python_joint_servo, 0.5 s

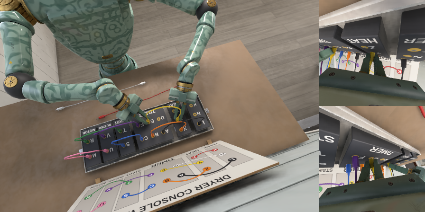R joints 89 11 -92 86 64 -56 58, 593 103 903, 50 51 -70, -71 71 0, 12. L joints 75 60 -79 103 62 -34 34, 623 241 900, 71 -41 -57, 51 86 0, 12. Torso joints 263. Base. Camera 790 112 1534, -35 10 -93, 31 95 -2
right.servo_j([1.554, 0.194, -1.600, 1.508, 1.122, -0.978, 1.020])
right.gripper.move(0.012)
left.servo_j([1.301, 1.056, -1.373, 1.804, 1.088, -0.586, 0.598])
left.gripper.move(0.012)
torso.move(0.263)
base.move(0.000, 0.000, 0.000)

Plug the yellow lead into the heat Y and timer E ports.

right.servo_j([1.540, 0.180, -1.613, 1.476, 1.136, -0.973, 0.997])
right.gripper.move(0.000)
left.servo_j([1.317, 1.055, -1.381, 1.803, 1.129, -0.604, 0.578])
left.gripper.move(0.000)
torso.move(0.262)
